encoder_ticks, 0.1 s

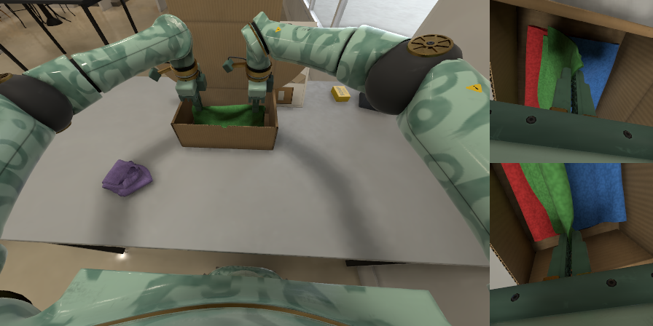R joints 107 -2 -105 48 -109 92 -68, 641 -8 118, 14 0 -99, 99 0 14, 4. L joints 95 28 -81 71 112 -106 -14, 640 186 117, 14 -1 -99, 99 -1 14, 4. Torso joints 253. Base. Head 3 56. Camera 173 4 475, 56 3 -83, 5 -100 0
3267,2029,852,2599,810,3097,1277,4,3133,2365,1127,2858,3320,836,1889,4,253,0,0,2048,2082,2687

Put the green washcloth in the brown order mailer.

3244,2019,847,2577,785,3042,1299,0,3105,2360,1136,2849,3236,899,1856,0,253,0,0,2048,2082,2686
